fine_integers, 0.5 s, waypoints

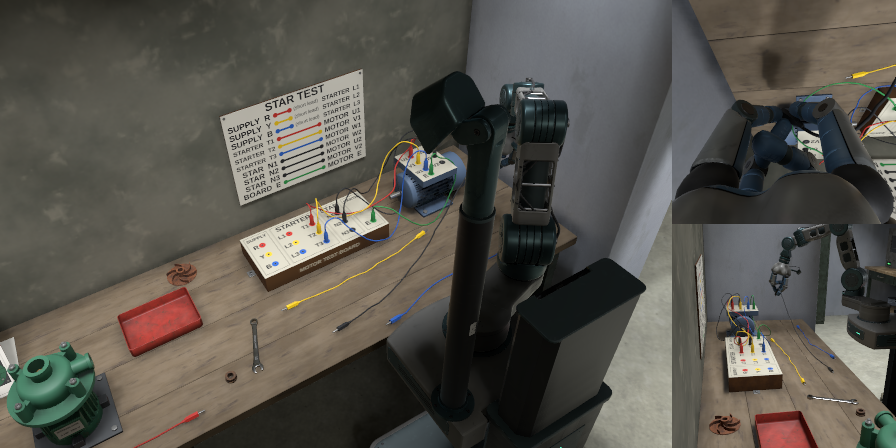R 468 -380 982, 26 -3 -97, 73 66 17, 0, tips 0 -16 157, 23 0 160, 0 -24 98, 1 0 147. Base. Camera -532 624 2006, 67 -32 -67, -49 -87 -7
46803,-37971,98176,12022,26272,1111,0,0,-1604,15737,2342,0,16046,0,-2371,9813,86,0,14741,0,0,0

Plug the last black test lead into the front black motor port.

53290,-37515,102835,16082,23225,2735,0,0,-1603,15733,556,0,15322,0,-2389,9792,783,0,14275,-5,1,-1
